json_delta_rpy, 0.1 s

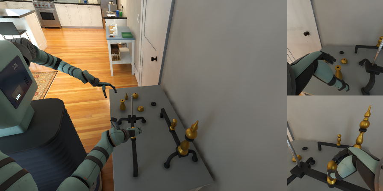R 514 -116 929, 15 65 -74, 97 -22 0, 23, tips 12 20 104, 17 58 105, 3 55 105. L 425 204 951, 32 -56 -77, -87 -50 0, 73, tips 13 3 105, 18 -82 106, 3 -82 106. Base. Camera 401 -538 1552, 27 72 -64, 95 -30 6

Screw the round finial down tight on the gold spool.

{"right": {"position": {"x": -0.2, "y": 0.1, "z": 0.5}, "rotation": {"roll": 0.1, "pitch": 0.1, "yaw": -4.1}, "grip": 0.08, "thumb": {"thumb_x": 0.8, "thumb_y": 2.6, "thumb_z": -1.2}, "index": {"index_x": -0.2, "index_y": -1.9, "index_z": -1.2}, "middle": {"middle_x": 0.0, "middle_y": -1.7, "middle_z": -0.6}}}
